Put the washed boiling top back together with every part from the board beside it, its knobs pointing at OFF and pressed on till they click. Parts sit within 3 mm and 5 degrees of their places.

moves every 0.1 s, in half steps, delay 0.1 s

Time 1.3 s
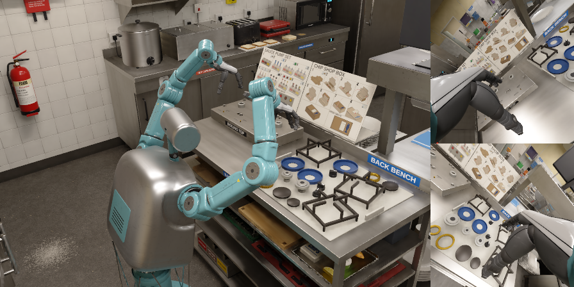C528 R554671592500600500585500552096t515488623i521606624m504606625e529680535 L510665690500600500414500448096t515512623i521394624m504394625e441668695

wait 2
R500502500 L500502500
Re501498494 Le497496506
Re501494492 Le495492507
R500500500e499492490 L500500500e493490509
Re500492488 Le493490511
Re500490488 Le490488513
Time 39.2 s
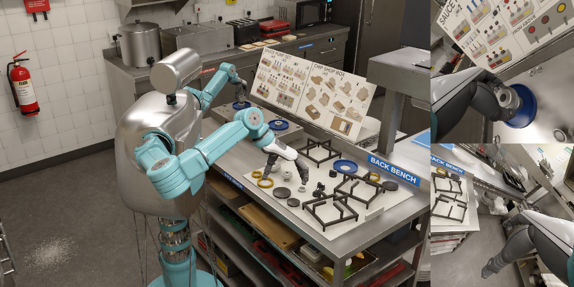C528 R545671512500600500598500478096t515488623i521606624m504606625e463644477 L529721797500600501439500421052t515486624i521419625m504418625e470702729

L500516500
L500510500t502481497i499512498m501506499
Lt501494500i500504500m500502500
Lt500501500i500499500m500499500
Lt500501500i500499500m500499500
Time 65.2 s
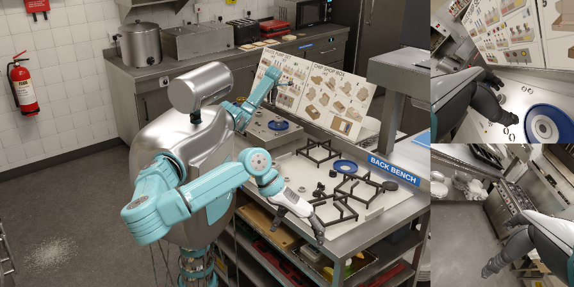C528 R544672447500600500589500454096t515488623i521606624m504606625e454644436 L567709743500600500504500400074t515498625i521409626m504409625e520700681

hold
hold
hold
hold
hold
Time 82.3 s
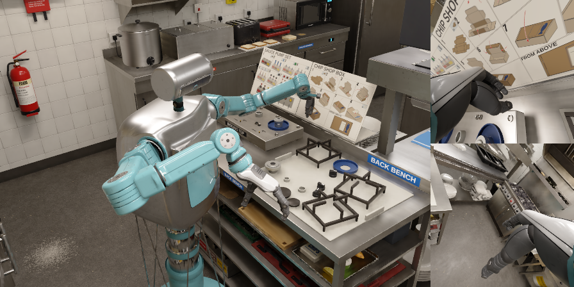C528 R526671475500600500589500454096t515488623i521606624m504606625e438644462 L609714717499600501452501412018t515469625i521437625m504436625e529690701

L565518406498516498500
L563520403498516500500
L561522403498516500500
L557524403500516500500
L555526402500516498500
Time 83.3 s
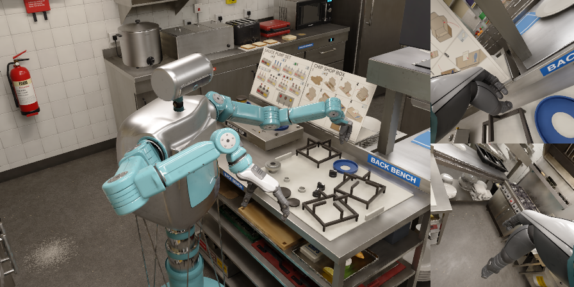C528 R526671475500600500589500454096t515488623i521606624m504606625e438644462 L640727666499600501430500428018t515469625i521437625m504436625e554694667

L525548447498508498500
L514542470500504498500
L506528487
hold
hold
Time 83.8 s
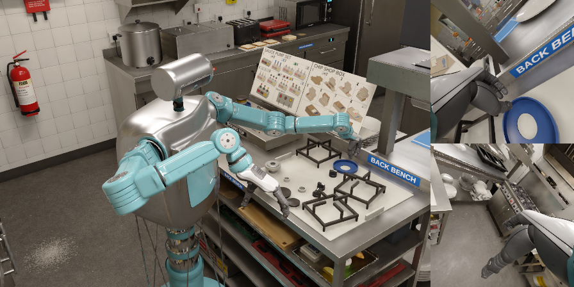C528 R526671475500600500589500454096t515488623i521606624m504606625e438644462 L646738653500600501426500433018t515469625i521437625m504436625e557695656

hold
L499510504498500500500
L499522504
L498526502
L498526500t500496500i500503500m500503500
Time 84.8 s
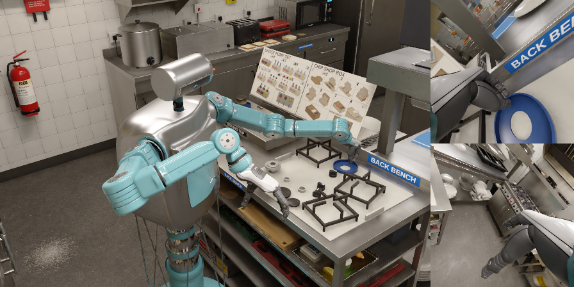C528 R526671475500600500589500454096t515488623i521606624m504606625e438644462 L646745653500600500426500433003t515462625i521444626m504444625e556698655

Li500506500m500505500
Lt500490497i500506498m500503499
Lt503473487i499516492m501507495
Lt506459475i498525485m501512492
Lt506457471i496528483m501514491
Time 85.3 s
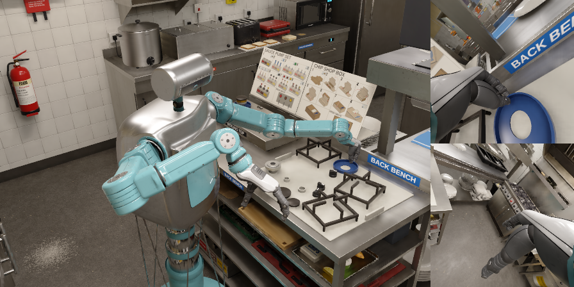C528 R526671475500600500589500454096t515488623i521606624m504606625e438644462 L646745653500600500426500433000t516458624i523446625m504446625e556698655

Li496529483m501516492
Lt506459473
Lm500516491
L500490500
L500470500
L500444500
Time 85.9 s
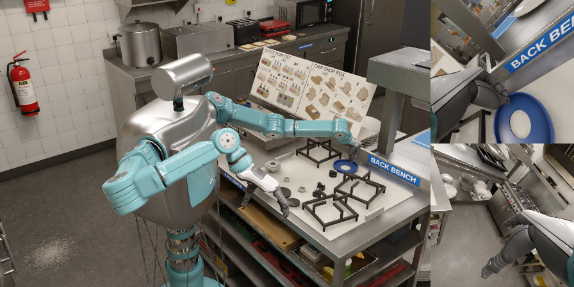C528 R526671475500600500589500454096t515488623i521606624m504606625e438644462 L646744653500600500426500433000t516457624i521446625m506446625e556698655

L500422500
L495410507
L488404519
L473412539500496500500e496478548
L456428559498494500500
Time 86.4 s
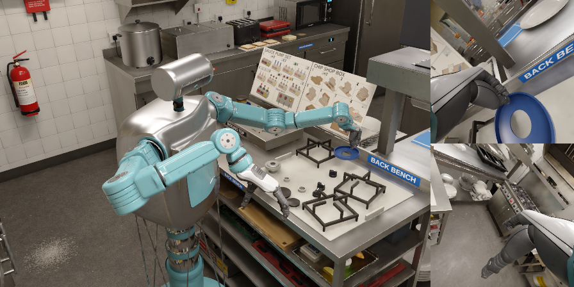C528 R526671475500600500589500454096t515488623i521606624m504606625e438644462 L645724655500600500426500433000t516457624i521446625m506446625e557693659

L444448575500494502500
L439462583500494502500
L439470585500494502500
L436476587500492502500
L436482589500492502500
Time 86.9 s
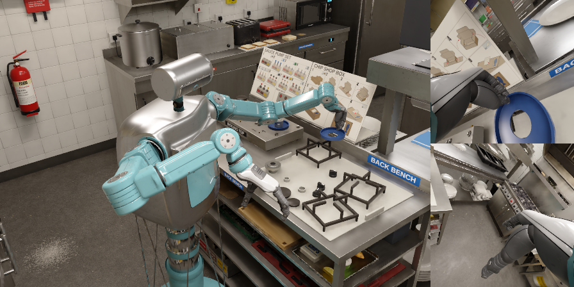C528 R526671475500600500589500454096t515488623i521606624m504606625e438644462 L631711674501600500430500429000t516457624i521446625m506446625e549691679

L434486588500492502500
L434488588500492500500
L436488587500494500500
L436490587500494502500
L436494589500492502500
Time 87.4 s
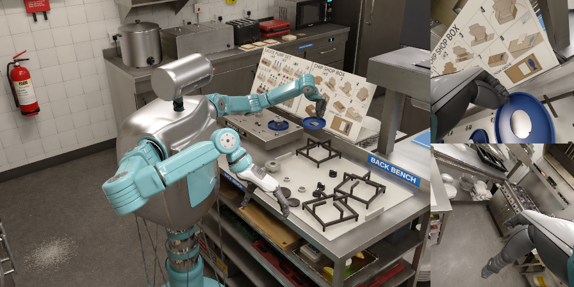C528 R526671475500600500589500454096t515488623i521606624m504606625e438644462 L614707697501600500434501425000t516457624i521446625m506446625e533689698

L436498591500492502500
L434500592500492502500
L432502590500492502500
L434504590500492500500
L434506590502490500500
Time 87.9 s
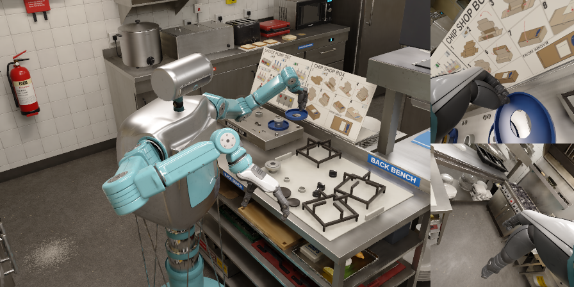C528 R526671475500600500589500454096t515488623i521606624m504606625e438644462 L595706723501600499440500420000t516457624i521446625m506446625e518699702

L434508590502490502500t507459473
L434510588500492502500e463512507
L436512589500492502500e464506510
L436514589502492502500
L436516587502492500500
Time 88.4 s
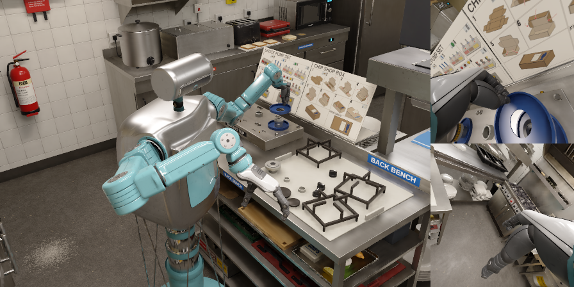C528 R526671475500600500589500454096t515488623i521606624m504606625e438644462 L579708744501600499445500416000t516457624i521446625m506447625e510702704

L436518587500494500500
L436522587500494500500
L441528581500492500500
L447532570502494502500
L461534553502496502500
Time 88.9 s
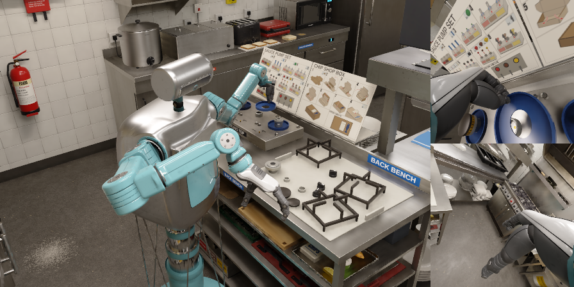C528 R526671475500600500589500454096t515488623i521606624m504606625e438644462 L563713767501600499451500413000t516457624i521446625m506447625e504703705

L476534533
L488526517500498500500
L495512505
hold
hold
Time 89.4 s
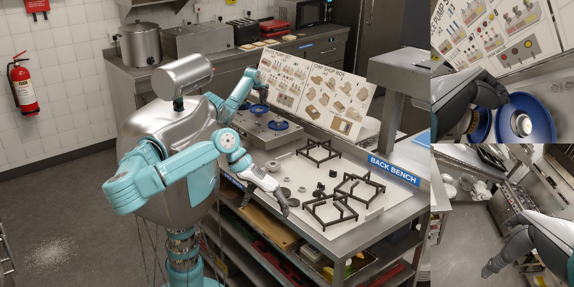C528 R526671475500600500589500454096t515488623i521606624m504606625e438644462 L556720775500600499452500412000t517457624i521446625m506447625e502703705

hold
hold
Lm499516490
L502500498
hold
Lm501513493
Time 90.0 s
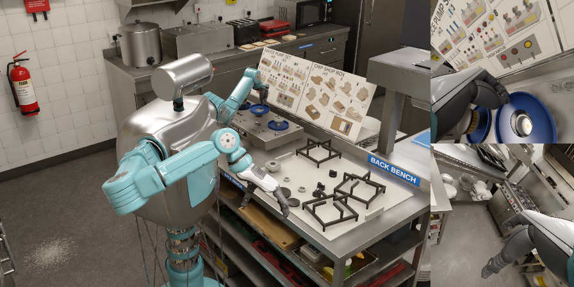C528 R526671475500600500589500454096t515488623i521606624m504606625e438644462 L557720775500600500453500412000t516457624i521446625m503447624e502704705

hold
Lm503511494
L498500500
L494506501492500499500
L490514503484500496500m501513493
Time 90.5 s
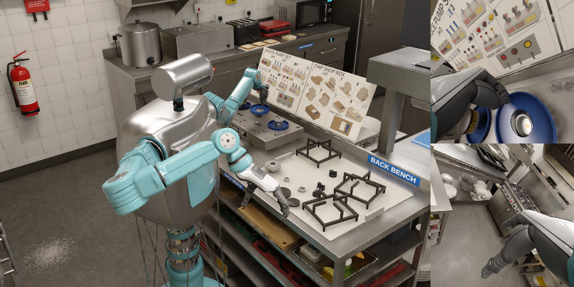C528 R526671475500600500589500454096t515488623i521606624m504606625e438644462 L556721775500600499453499412000t516457624i521446625m504447624e502704705

L494522501
L498528500496500499500
L500530500i497530482m504511494
L500526500
L500518500
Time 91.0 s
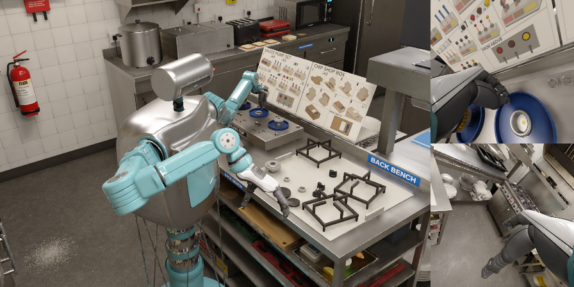C528 R526671475500600500589500454096t515488623i521606624m504606625e438644462 L556728775502600493453494412000t516457624i522446625m504447624e502705704

L498512500t504467482i497523488m500510495
L498504500t501488496i499508497m499504498
Lt500501500i499500500m499500500
L500498500i499499500m500499500
L500496500t500501499i500498500m500498500
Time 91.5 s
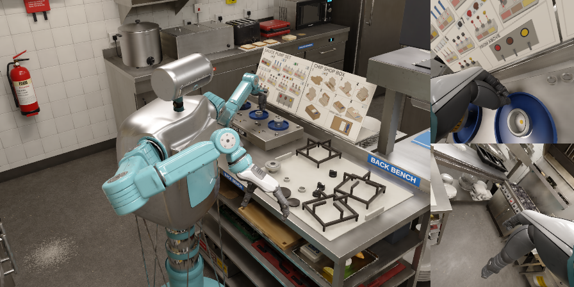C528 R526671475500600500589500454096t515488623i521606624m504606625e438644462 L555729775502600493453494412000t516460625i522445626m503446625e502706704

Lt500501499i500498499m500497499
Lt500506499i500495499m500494500
L500500500t499509500i500493500m500493501
Lt499507500i500495500m500496501
Li500499501
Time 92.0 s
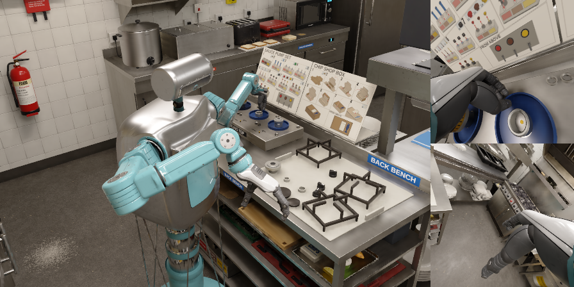C528 R526671475500600500589500454096t515488623i521606624m504606625e438644462 L555729775502600493453494412013t516467624i522438625m503439625e502705704

L500490500m501500500
L500474498
L495452489t500506500i500494499m500493500
L485434474500498500500t500512500i500488499m500488500e489490509
L479426457504498501500t500516501i500484500m500484500
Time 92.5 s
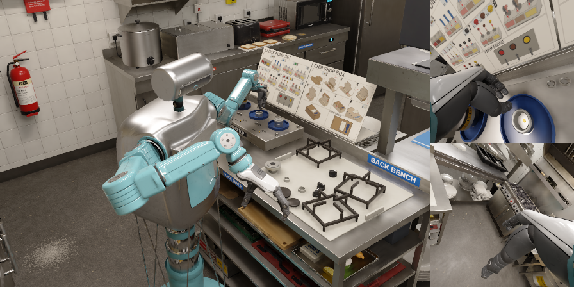C528 R526671475500600500589500454096t515488623i521606624m504606625e438644462 L555722773502600493453494412021t515471624i521435625m504435625e502704705

L477430447512498504500t500518500i500483500m500483500
L476446449514498504500t500518500i500482500m500482500
L481466459t500517500i500483500m500483500
L487484476
L495494491
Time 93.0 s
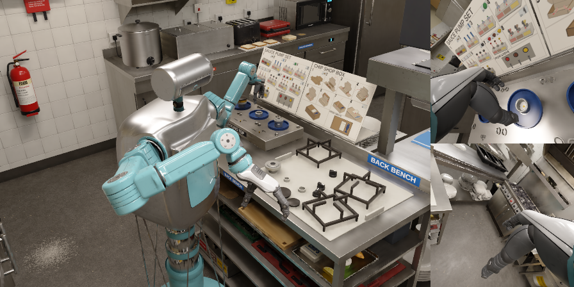C528 R526671475500600500589500454096t515488623i521606624m504606625e438644462 L549707762501600501454501411075t515498624i522408626m504408625e497706704

hold
hold
hold
L500496500
R500502500e498496500 L500492500e506496499
Re496492499 L500486500e511490495
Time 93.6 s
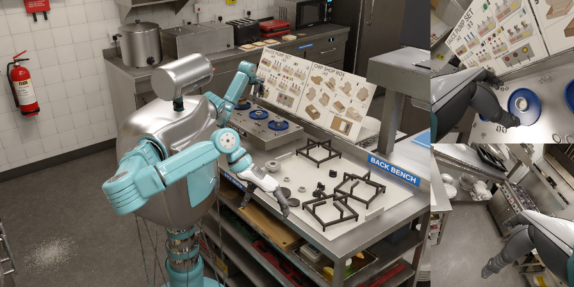C528 R526671475500600500589500454096t515488623i521606624m504606625e438644462 L549707761500600500454500411082t515502624i522405625m504405625e497706704

Re496486499 L500482500e511486495
Re494484501 L500476500e508480497
Re494482501 L500472500e508476497
Re494478501 L500466500e508470497
Re494474501 L500464500e508466497
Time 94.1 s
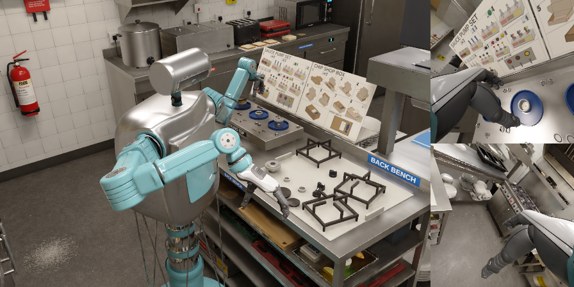C528 R526671475500600500589500454096t515488623i521606624m504606625e437640462 L549701761500600500454500411082t515502624i522405625m504405625e500702703

Re494472501 L500462500e508464497
Re494472501 L500460500e508462497
Re494472501 L500456500e508460497
Re496472501 L500456500e508458497
Re496470501 L500456498e508458497
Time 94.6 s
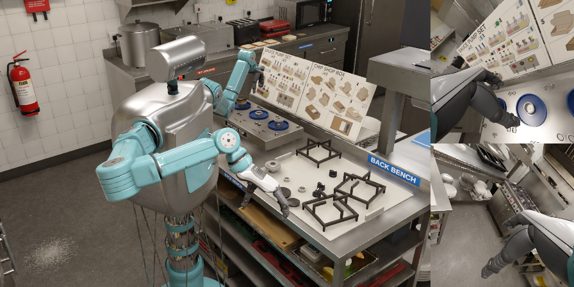C528 R526672475500600500589500454096t515488623i521606624m504606625e435631462 L549689762500600500454500411082t515502624i522405625m504405625e503690702

Re496470501 L500458500e508460497
Re498472502 L500458500e508460497
Re498472502 L500460500e507462495
Re498472502 L500462500e507464495
Re498476500 L500468500e509468495
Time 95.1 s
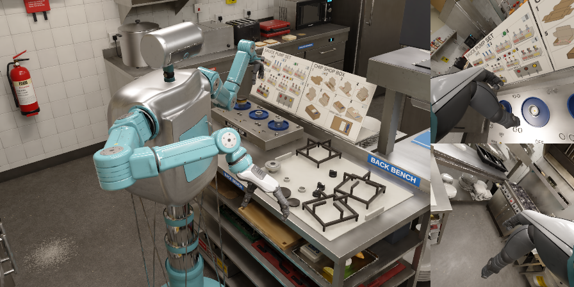C528 R526672475500600500589500454096t515488623i521606624m504606625e434624463 L549678761500600500454500411082t515502624i522405625m504405625e505680701

Re500480500 L500472500e509474495
R500498500e500482500 L502478498e511478495
Re500486500 L502482500e511482495
L500486500e511488495
R500498500 L500490500e511492495
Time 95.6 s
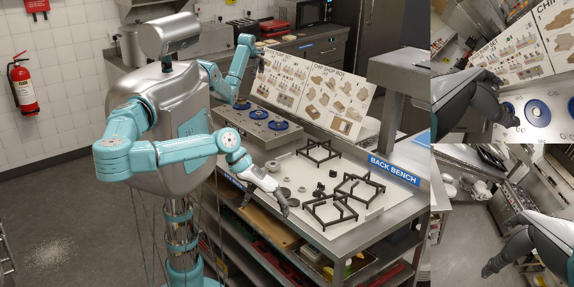C528 R526672475500600500589500454096t515488623i521606624m504606625e434620463 L549672761500600500454500411082t515502624i522405625m504405625e507675700

L500496500e508498497
hold
hold
R500498500
hold
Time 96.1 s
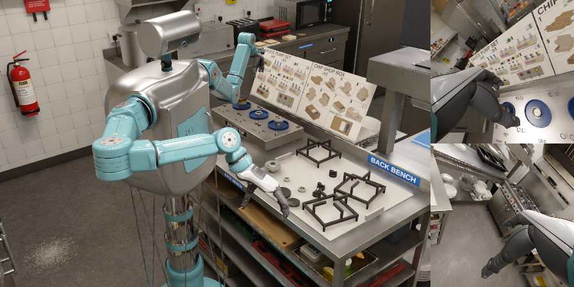C528 R526671475500600500589500454096t515488623i521606624m504606625e434619463 L549671761500600500454500411082t515502624i522405625m504405625e508674700

L502500498
L511504491500504500500
L527510479500508500500
L545518465500512500500
L560524453500516500500
L570530443500522500500
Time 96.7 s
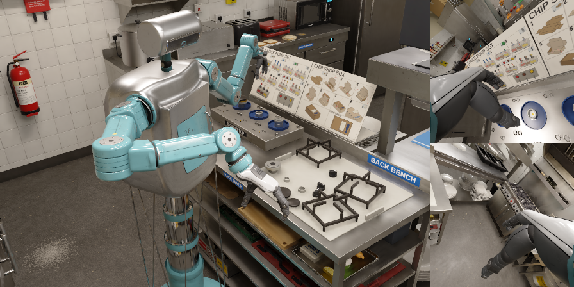C528 R526671475500600500589500454096t515488623i521606624m504606625e434619463 L554673757500600500450500414082t515502624i522405625m504405625e509676698

L575534433500524500500
L574536427500526500500
L570538424500528500500
L567540422498530500500
L561542417498530500500
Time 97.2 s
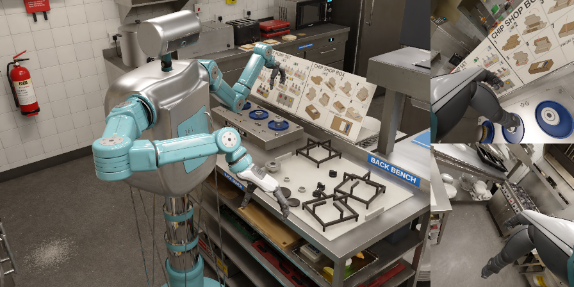C528 R526671475500600500589500454096t515488623i521606624m504606625e434619463 L573682740500600501432500427082t515502624i522405625m504405625e513681690

L553544414498530500500
L546544411500532500500
L536546408500532498500
L528548405498534498500
L517548403498534500500
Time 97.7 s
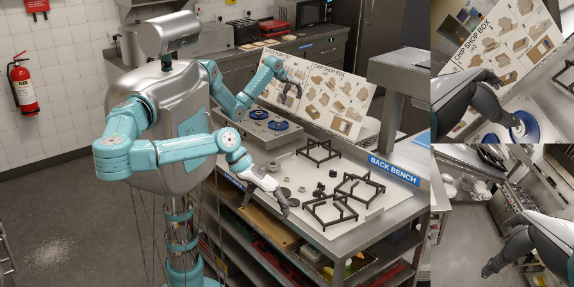C528 R526671475500600500589500454096t515488623i521606624m504606625e434619463 L587694717500600501414500449082t515502624i522405625m504405625e513688681

L506548404500534500500
L493550402500534500500
L484548403498534500500
L474548406498532500500
L465546409498532500500
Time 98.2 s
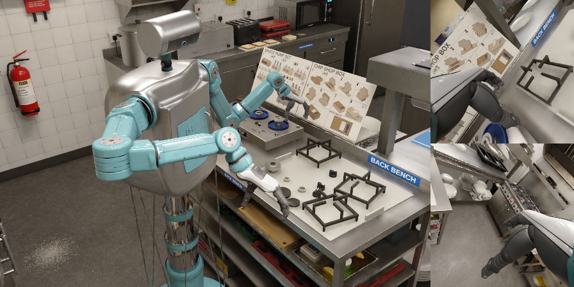C528 R526671475500600500589500454096t515488623i521606624m504606625e434619463 L587707691500600501402500478082t515502624i522405625m504405625e504696672

L457546410500530500500
L451544413500530502500e432514479
L444542416498528502500e422504508
L440542420498528500500e415492533
L434544421498526500500e416486538
